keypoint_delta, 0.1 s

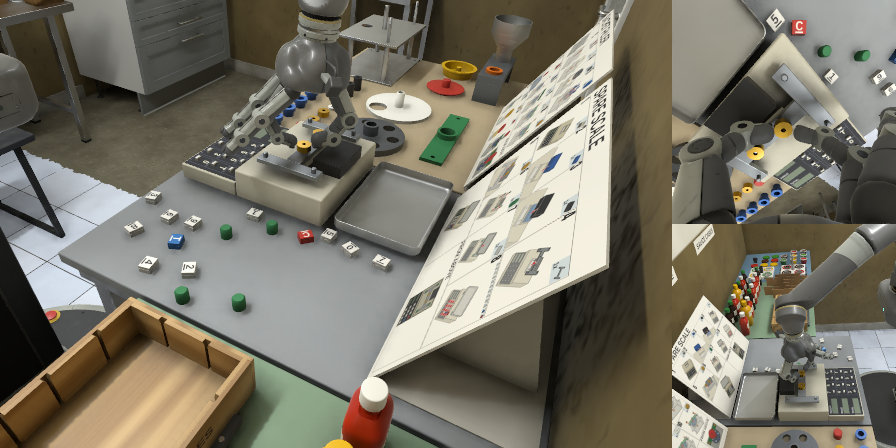R -28 375 669, -9 100 -2, -96 -9 -28, 23, tips 0 -24 158, 30 123 159, 0 22 160, -30 121 161. Camera 470, 4 63 78, 100 -7 0

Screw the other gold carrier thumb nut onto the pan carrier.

R497499504498501512513500470t500500500i500502499m500500500r500505496
